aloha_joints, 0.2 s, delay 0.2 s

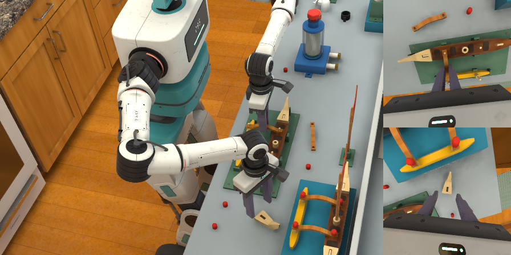R joints 111 71 -125 112 -90 74 -111, 398 -366 59, 0 0 -100, -51 -86 0, 58. L joints 87 2 -97 98 -94 84 -85, 346 -64 59, 0 0 -100, -3 -100 0, 11. Torso joints 367. Base. Camera 661 -1246 1368, -30 62 -72, 95 30 -14
[1.518, 0.039, -1.689, 1.719, -1.643, 1.463, -1.484, 0.09, 1.945, 1.247, -2.187, 1.962, -1.566, 1.287, -1.932, 0.45, 0.367, 0.000, 0.000, 0.000]

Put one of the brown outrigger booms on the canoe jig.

[1.515, 0.044, -1.686, 1.716, -1.639, 1.460, -1.492, 0.20, 1.945, 1.247, -2.187, 1.962, -1.565, 1.287, -1.932, 0.45, 0.367, 0.000, 0.000, 0.000]
